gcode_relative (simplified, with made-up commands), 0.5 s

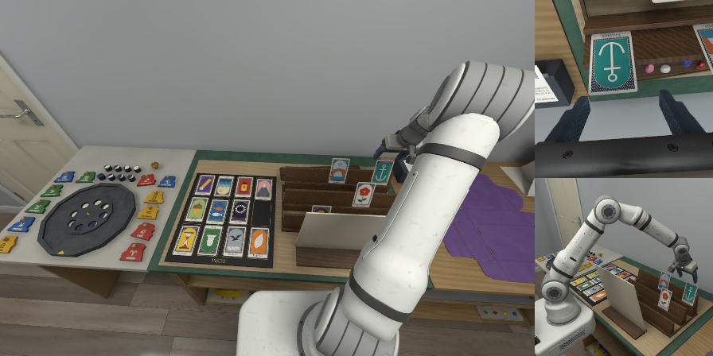R 630 -315 230, 37 -1 -93, 6 100 1, 79. Base. Head 0 48. Camera 3 149 804, 67 0 -74, 0 -100 0

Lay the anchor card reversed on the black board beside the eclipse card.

G91 G1 X-1.7 Y-13.4 Z-3.1
